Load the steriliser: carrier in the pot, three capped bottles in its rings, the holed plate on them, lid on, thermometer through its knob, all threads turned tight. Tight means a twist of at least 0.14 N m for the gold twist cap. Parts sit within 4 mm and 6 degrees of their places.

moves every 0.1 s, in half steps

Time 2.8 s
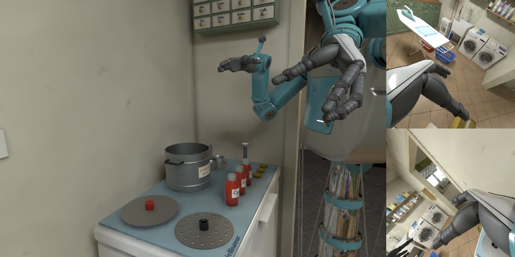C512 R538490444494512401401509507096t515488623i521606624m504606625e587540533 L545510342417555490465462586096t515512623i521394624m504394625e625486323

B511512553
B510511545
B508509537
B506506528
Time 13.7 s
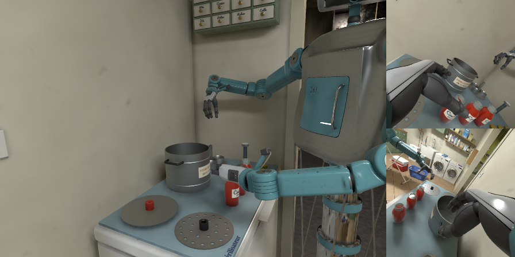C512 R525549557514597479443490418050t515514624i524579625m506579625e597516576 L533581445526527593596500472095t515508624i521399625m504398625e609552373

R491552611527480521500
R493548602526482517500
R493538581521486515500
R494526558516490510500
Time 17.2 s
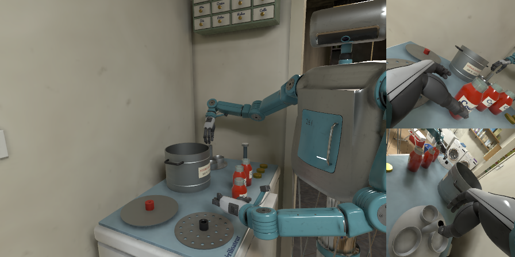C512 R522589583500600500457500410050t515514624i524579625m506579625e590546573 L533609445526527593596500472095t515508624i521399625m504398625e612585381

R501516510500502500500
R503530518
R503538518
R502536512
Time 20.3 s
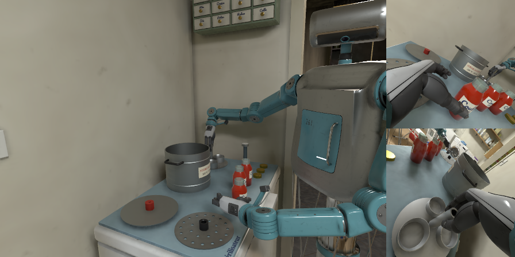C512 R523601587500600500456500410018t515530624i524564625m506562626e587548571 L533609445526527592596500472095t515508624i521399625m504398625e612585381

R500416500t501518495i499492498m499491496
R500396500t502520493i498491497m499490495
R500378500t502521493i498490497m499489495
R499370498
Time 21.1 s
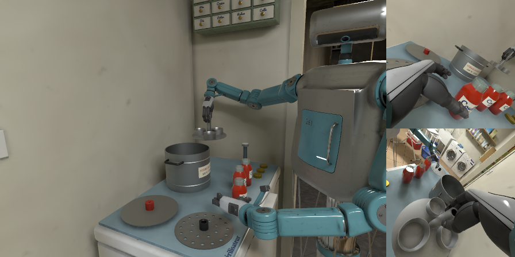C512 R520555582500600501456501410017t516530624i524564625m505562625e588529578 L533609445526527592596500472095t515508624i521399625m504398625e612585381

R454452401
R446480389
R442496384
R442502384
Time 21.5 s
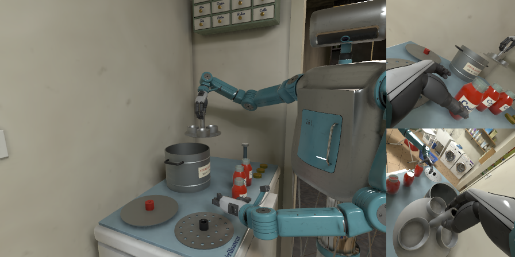C512 R509550560500600501456501410017t516530624i524564625m505562625e579532573 L533609445526527593596500472095t515508624i521399625m504398625e612585381

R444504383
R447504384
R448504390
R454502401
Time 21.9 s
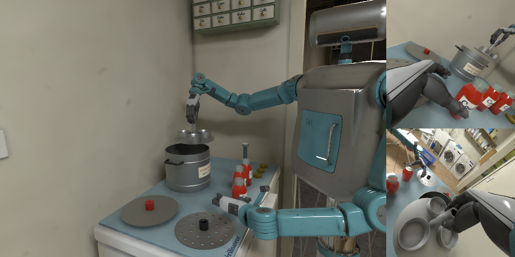C512 R498551536500600501456501410017t516530624i524564625m505562625e567536562 L533609445526527592596500472095t515508624i521399625m504398625e612585381

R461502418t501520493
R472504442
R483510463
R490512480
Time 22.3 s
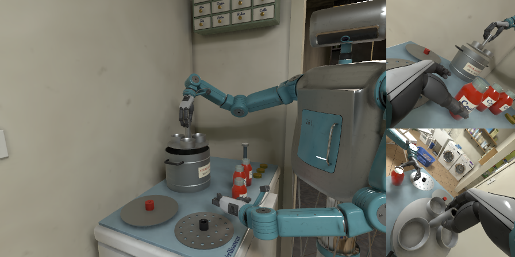C512 R491553522500600500456500410017t515530624i524564625m505562625e561537554 L533609445526527593596500472095t515508624i521399625m504398625e612585381

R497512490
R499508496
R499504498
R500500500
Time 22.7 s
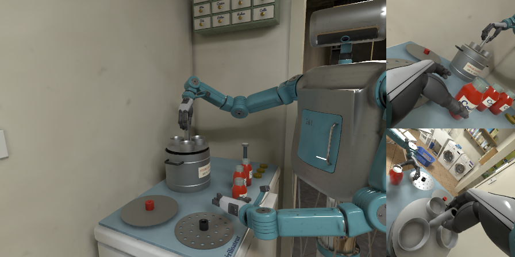C512 R491555521500600500456500410017t515530624i524564625m505562625e561538554 L533609445526527593596500472095t515508624i521399625m504398625e612585381

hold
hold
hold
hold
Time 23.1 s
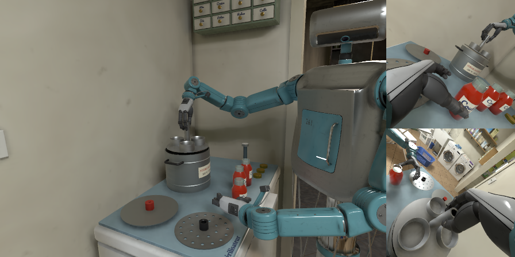C512 R491555521500600500456500410017t515530624i524564625m505562625e561538554 L533609445526527593596500472095t515508624i521399625m504398625e612585381

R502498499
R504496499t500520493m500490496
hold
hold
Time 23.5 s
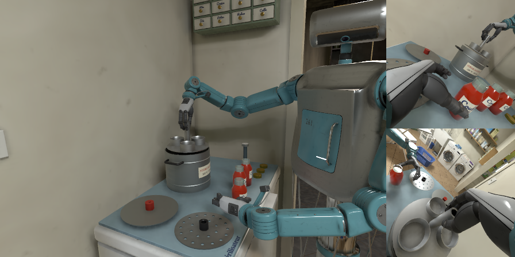C512 R491555521500600500456500410017t515531624i524564625m506562625e561538554 L533609445526527593596500472095t515508624i521399625m504398625e612585381

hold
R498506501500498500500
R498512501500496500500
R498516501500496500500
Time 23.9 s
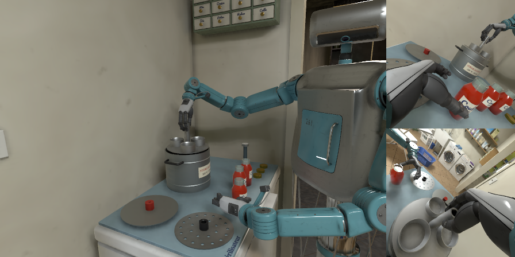C512 R491557521500600500457500410017t514531624i524564625m506562626e561539554 L533609445526527593596500472095t515508624i521399625m504398625e612585381

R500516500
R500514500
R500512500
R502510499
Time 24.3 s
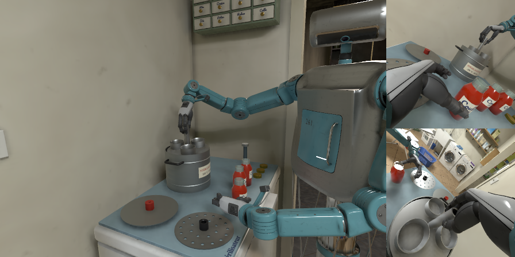C512 R490560521500600500457500409017t514531624i524564625m505563626e561540554 L533609445526527593596500472095t515508624i521399625m504398625e612585381

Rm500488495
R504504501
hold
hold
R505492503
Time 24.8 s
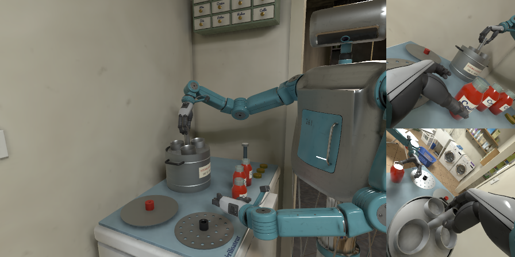C512 R490560521500600500457500410017t514532624i524565625m505563626e561540554 L533609445526527593596500472095t515508624i521399625m504398625e612585381

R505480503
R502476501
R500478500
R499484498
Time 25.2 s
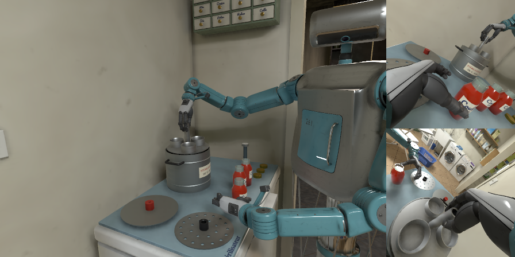C512 R491556521500600500458500409017t514531624i524565625m506563626e561539554 L533609445526527593596500472095t515508624i521399625m504398625e612585381

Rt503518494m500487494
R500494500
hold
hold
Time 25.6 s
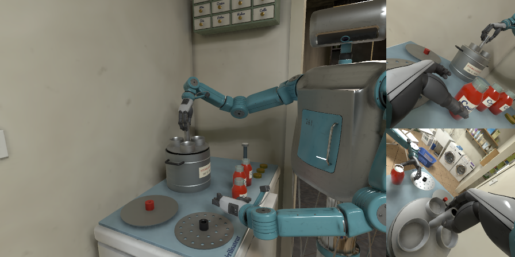C512 R490556521500600500458500409017t515531624i524565625m506562626e560538553 L533609445526527593596500472095t515508624i521399625m504398625e612585381

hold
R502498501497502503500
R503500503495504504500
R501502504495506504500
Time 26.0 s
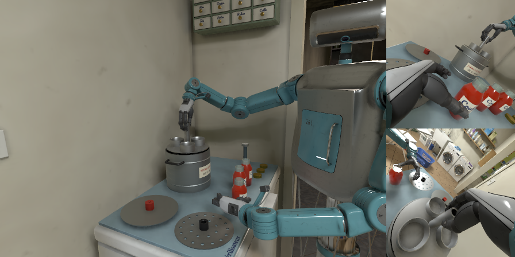C512 R491556521498600498456497410017t515531624i524565625m506562626e562539554 L533609445526527593596500472095t515508624i521399625m504398625e612585381

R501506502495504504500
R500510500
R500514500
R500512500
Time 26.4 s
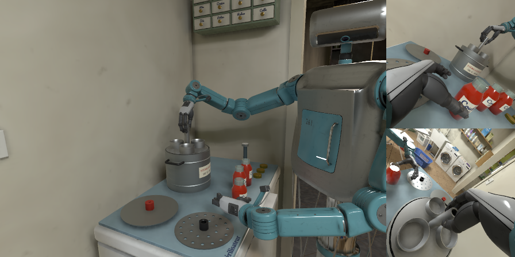C512 R490559521497600496455495411017t515531624i524565625m506562626e563541555 L533609445526527593596500472095t515508624i521399625m504398625e612585381

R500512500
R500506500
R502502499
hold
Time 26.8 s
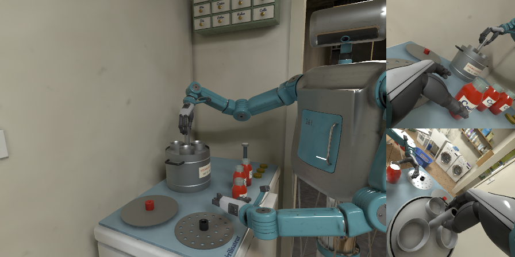C512 R490561521497600496455495411017t515531624i524565625m506562626e564542555 L533609445526527593596500472095t515508624i521399625m504398625e612585381

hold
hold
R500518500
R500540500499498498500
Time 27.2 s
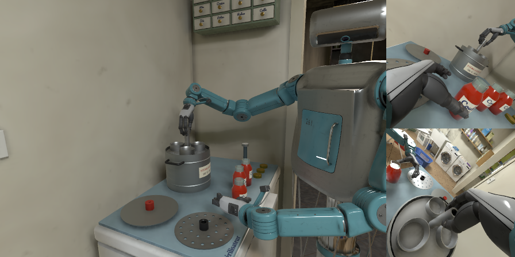C512 R490564521497600496455495411017t515531624i524565625m506562626e564543555 L533609445526527593596500472095t515508624i521399625m504398625e612585381

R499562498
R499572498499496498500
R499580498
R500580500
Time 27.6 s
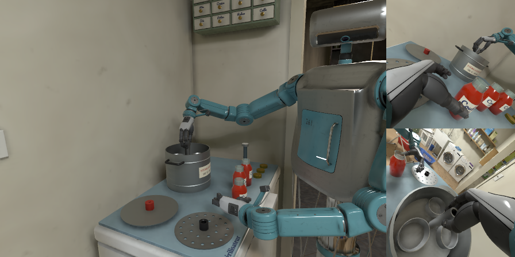C512 R490579521499600496457496410017t515531624i524565625m506562626e566548554 L533609445526527593596500472095t515508624i521399625m504398625e612585381

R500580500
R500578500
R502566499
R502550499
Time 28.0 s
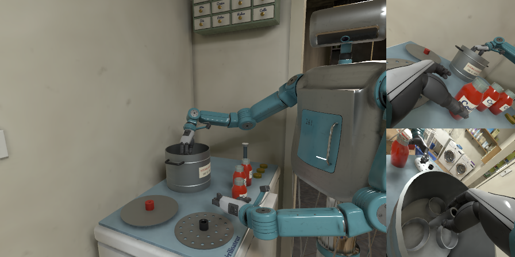C512 R490595521499600496457496410017t515531624i524565625m506562626e568554551 L533609445526527593596500472095t515508624i521399625m504398625e612585381

R499536498
R500528500t500519494m500489495
R500518500
R502512499
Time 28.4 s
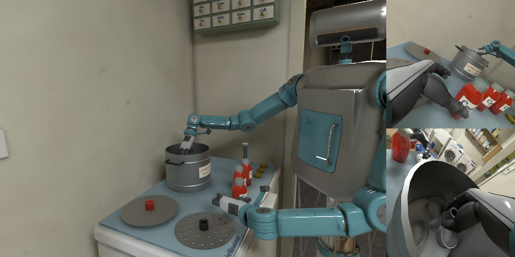C512 R490601521498600496457496410018t515530624i524564625m507562626e569556550 L533609445526527593596500472095t515508624i521399625m504398625e612585381

R499506498
R500502500
R500500500
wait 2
R500502500t501510497i499495498m500494497
Rt501500500i500499500m500499500
Rt500499500i500501500m500501500
Rt500499500i500502500m500502500
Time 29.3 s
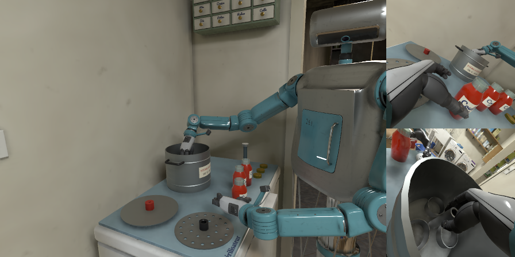C512 R490602521498600496457496410021t515528624i524566625m507564626e569556549 L533609445526527593596500472095t515508624i521399625m504398625e612585381

Rt500498500i500502500m500502500
Rt500498500i500503500m500503500
Rt500491500i500508500m500510500
Rt500487500i500513500m500514499
Rt500487500i500512500m500514499
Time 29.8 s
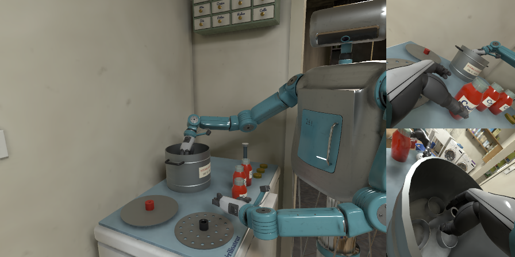C512 R490602521498600496457496410042t514519624i524576626m507575625e569556549 L533609445526527593596500472095t515508624i521399625m504398625e612585381

hold
hold
Rt501498500
hold
hold
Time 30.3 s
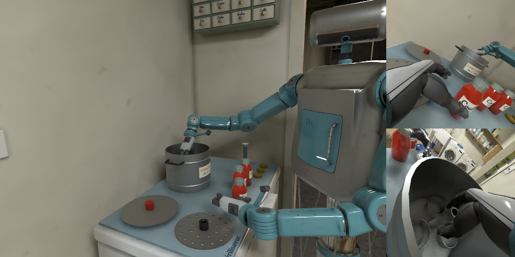C512 R490602521498600496457496410054t515513624i524581625m507582625e569556549 L533609445526527593596500472095t515508624i521399625m504398625e612585381

R500486500
R500460500
R501428502
R501400502
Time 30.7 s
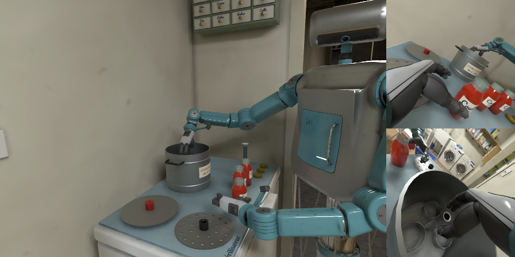C512 R490592521498600496457496410054t515512624i524581625m507582625e568554551 L533609445526527593596500472095t515508624i521399625m504398625e612585381

R502380501
R506374500
R533394507501498498500e503462532
R574432518501492498500
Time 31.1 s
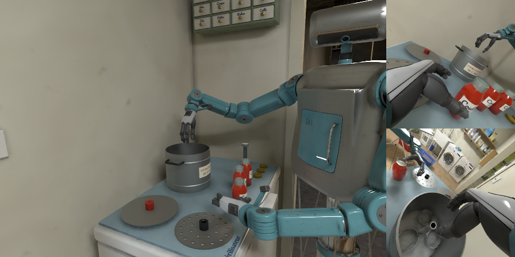C512 R495568522499600497458497409054t515512624i524581625m507582625e567546556 L533609445526527593596500472095t515508624i521399625m504398625e612585381

R608472526502488499500 L509502503500498500500
R623498528502488499500 L526508511498498501500e525506486
R627510527501488498500 L535514519e527506479
R624514524499488498500e607496558 L528514525e518504484
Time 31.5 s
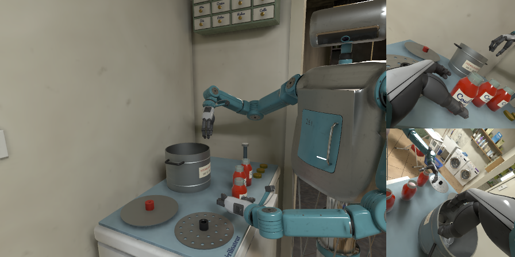C512 R520567528499600498465498406054t515512624i524581625m507582625e586545571 L538611448526528593596500473095t515508624i521399625m504398625e616586379

R622516524501486498500e604516534 L518514532500498500500e510502497
R621518527501488498500e602534513 L513512536
R620524525501488498500e604546498 L511512538500500500500
R621540520501490498500e612546490 L512512540
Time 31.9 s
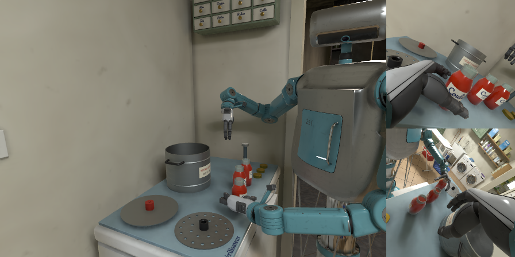C512 R545571533499600499474499404054t515512624i524581625m507582625e607551575 L540613455525528593597500474095t515508624i521399625m504398625e617586380

R617556515501492498500e618548475 L510512539
R607574510e620550460 L508510535
R597586504499498498500 L509508529
R589598498 L506506519
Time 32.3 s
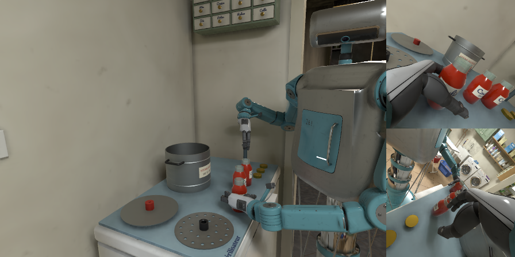C512 R567587534499600499476499403054t515512624i524581625m507582625e632562567 L542615462525528593597500474095t515508624i521399625m504398625e618587385

R578602496 L503504511
R561604494502498499500 L502502506
R541596498
R521574500
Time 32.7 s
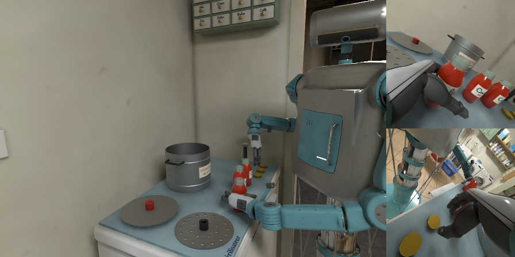C512 R578608533500600500477500403054t515512624i524581625m507582625e650565556 L543616463525528593597500474095t515508624i521399625m504398625e618587386

R508550500
R502530499
R500516500 L500500500
R498508501
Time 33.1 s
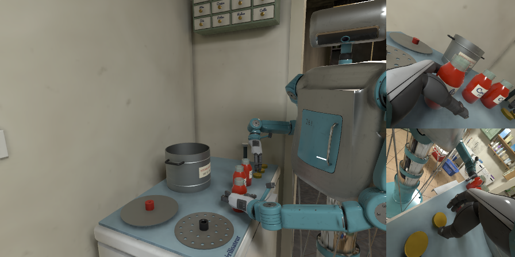C512 R579614533500600500477500403054t515512624i524581625m507582625e651566554 L543616463525528593597500474095t515508624i521399625m504398625e618587386

R498504501
R500502500
hold
hold
hold
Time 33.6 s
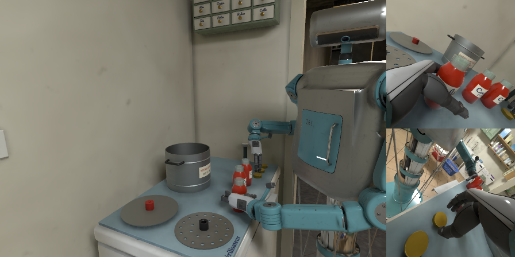C512 R579614533500600500477500403054t515512624i524581625m507582625e651566554 L543616463525528593597500474095t515508624i521399625m504398625e618587386

R499518498 L501500498t500496500i500505500m500505500
R499536496 L503500497t500495500i500506500
R499542496 Li500505500m500505500
R499536498 Lt500496500i500505500m500505500
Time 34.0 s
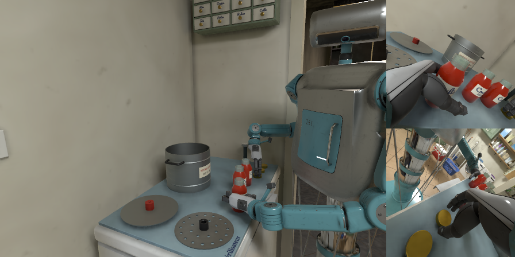C512 R579621533500600500477500403054t515512624i524581625m507582625e651568553 L543616463525528593597500474085t515503624i521405625m504403625e619587385

R500522500 Lt500495500i500506500m500505500
Lt500495500m500505500
Lt500495500i500505500m500505500
R500500500 Lt500495500i500505500m500505500
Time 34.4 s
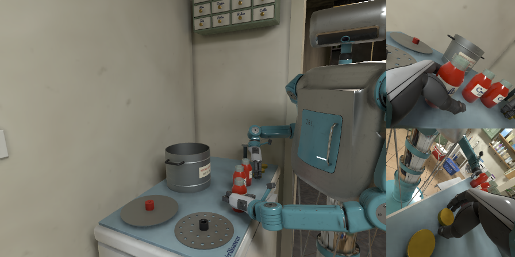C512 R578623533500600500477500403054t515512624i524581625m507582625e650568552 L543616463525528593597500474072t515497624i521411625m504410625e619587385

Lt500495500i500506500m500505500
Lt500495500i500505500m500505500
Lt500496500i500505500m500505500
Rt500506500i500495500m500495500 Lt500496500i500505500m500505500
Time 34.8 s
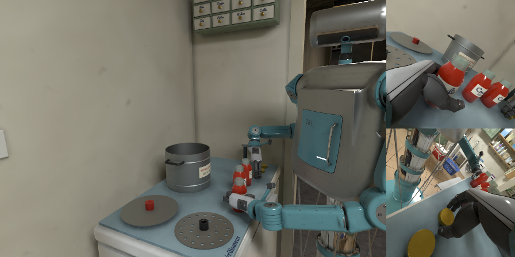C512 R579623533500600500477500403054t515512624i524581625m507582625e650568552 L543616463525528593597500474061t515492624i521418625m504416625e619587385

Lt500496500i500505500m500505500
Ri500495500 Lt500496500i500505500m500505500
Rt500504500i500495500m500495500 Lt500496500i500505500m500505500
Rt500504500i500494500 Lt500496500i500505500m500505500
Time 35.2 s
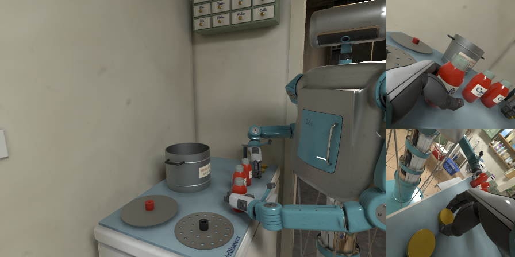C512 R579623533500600500477500403041t515518624i524575626m507575625e650568552 L543616463525528593597500474050t516488624i521424625m504422625e619587385

Ri500494500m500496500 Lt500496500i500505500m500505500
Rt500499500i499500500m500496501 Lt500496500i500499500m500505500
Rm500496501 Lt500496500m500505500
Rt500504499i499496499m500499499 Lt500495500m500505500
